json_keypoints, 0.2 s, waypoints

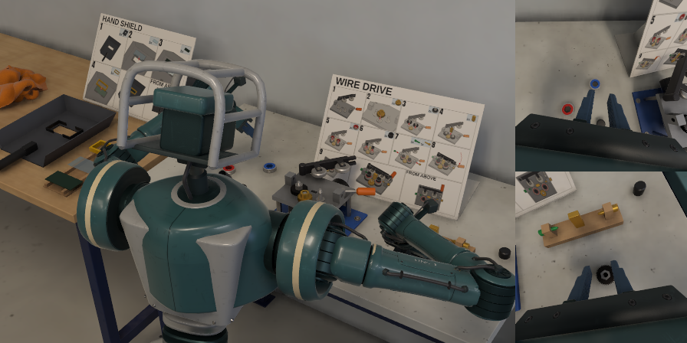R 424 -330 58, 51 -16 -85, -29 -96 0, 36. L 663 201 155, 49 -31 -81, -54 -84 0, 25. Base. Camera -995 -629 1268, 74 37 -56, 41 -91 -6
{"right": {"points": [362.5, -311.3, 159.2, 431.8, -303.3, 57.7, 415.9, -356.7, 57.9]}, "left": {"points": [604.0, 238.2, 252.2, 651.3, 182.4, 154.5, 675.2, 220.0, 154.7]}, "base": [0.0, 0.0, 0.000]}

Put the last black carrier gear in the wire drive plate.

{"right": {"points": [356.6, -312.0, 147.2, 426.0, -304.0, 45.7, 410.1, -357.3, 45.9]}, "left": {"points": [604.0, 238.3, 252.2, 651.3, 182.5, 154.6, 675.2, 220.0, 154.8]}, "base": [-0.2, 0.0, 0.000]}
